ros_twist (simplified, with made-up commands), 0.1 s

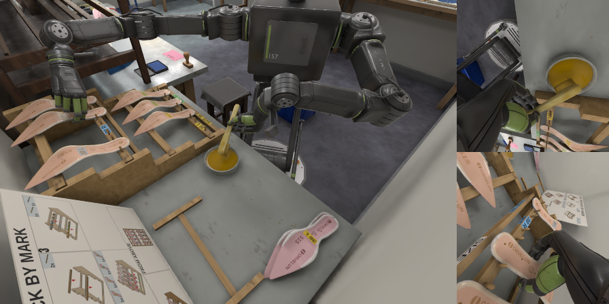R 509 -600 957, 36 -27 -89, 55 84 -3, 43, tips 17 11 125, 21 69 125, 5 69 124, -10 40 66, -21 39 60. L 395 -136 913, -10 -92 -37, 32 -38 87, 4, tips 15 -41 123, 22 -58 126, 4 -61 125, -14 -60 122, -28 -65 110. Base. Camera 924 -16 1387, -65 -16 -75, -23 97 -1

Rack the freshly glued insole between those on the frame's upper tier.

right_twist: {linear: {x: 0.000, y: 0.000, z: 0.000}, angular: {x: 0.00, y: 0.00, z: 0.00}}
right_gripper: {position: 0.029}
right_thumb: {thumb_x: 0.000, thumb_y: 0.000, thumb_z: 0.000}
right_index: {index_x: 0.000, index_y: 0.000, index_z: 0.000}
right_middle: {middle_x: 0.000, middle_y: 0.000, middle_z: 0.000}
right_ring: {ring_x: 0.000, ring_y: 0.000, ring_z: 0.000}
right_little: {little_x: 0.000, little_y: 0.000, little_z: 0.000}
left_twist: {linear: {x: 0.000, y: 0.000, z: 0.000}, angular: {x: 0.00, y: 0.00, z: 0.00}}
left_gripper: {position: 0.000}
left_thumb: {thumb_x: 0.000, thumb_y: 0.000, thumb_z: 0.000}
left_index: {index_x: 0.000, index_y: 0.000, index_z: 0.000}
left_middle: {middle_x: 0.000, middle_y: 0.000, middle_z: 0.000}
left_ring: {ring_x: 0.000, ring_y: 0.000, ring_z: 0.000}
left_little: {little_x: 0.000, little_y: 0.000, little_z: 0.000}
cmd_vel: {linear: {x: 0.000, y: 0.000}, angular: {z: 0.00}}
